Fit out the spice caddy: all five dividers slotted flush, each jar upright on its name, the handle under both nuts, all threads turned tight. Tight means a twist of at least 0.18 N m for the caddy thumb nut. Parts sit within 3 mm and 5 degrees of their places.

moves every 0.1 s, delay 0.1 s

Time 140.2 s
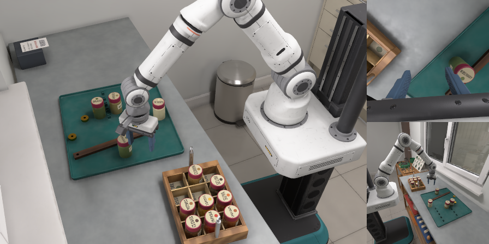C546 R467739455500600500408501538064e534617474

R465502531500497501500
R474501526
R482501519500499500500
R491500510
hold
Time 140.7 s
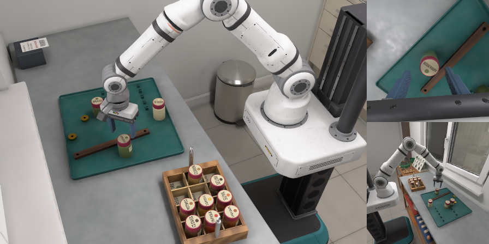C546 R452740469501600499406501535064e524624481

hold
hold
R500509500
R500518499500501500500
R500523499
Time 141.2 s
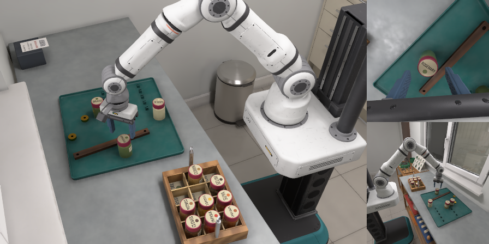C546 R452742469500600499406500535064e523624481

R501523500
R501518500
R500512500
R500506500
hold
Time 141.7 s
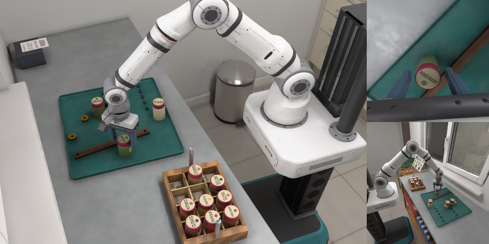C546 R452752469500600499407501536064e519629480

hold
R500499500500500500472
hold
R500500500
hold
hold
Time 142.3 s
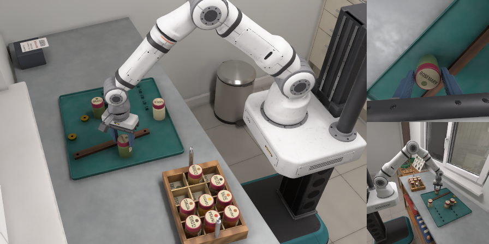C546 R452752469500600499407501536045e518629480

hold
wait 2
R500488500
R502475499
R511465492500501501500
R522463484500502500500
